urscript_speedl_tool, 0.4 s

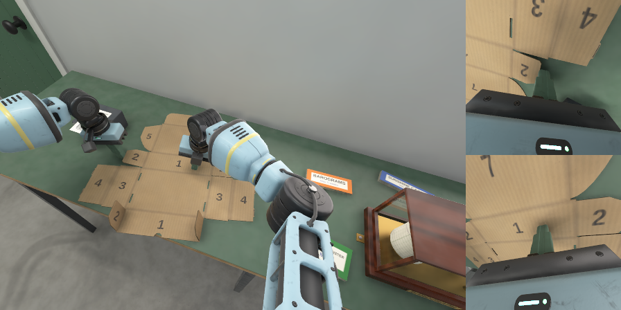R -86 625 410, -20 98 3, 97 20 -10, 0. L -332 612 438, 18 98 -3, -98 18 10, 0. Base. Camera 1500, 5 80 59, 100 -6 0

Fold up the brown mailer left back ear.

speedl(in_tool([0.000, 0.000, 0.000, 0.00, 0.00, 0.00]), a=5) # right
rq_move(255) # right
speedl(in_tool([0.000, -0.046, -0.037, 0.40, -0.01, 0.00]), a=5) # left
rq_move(254) # left
set_base([0.000, 0.000, 0.000])
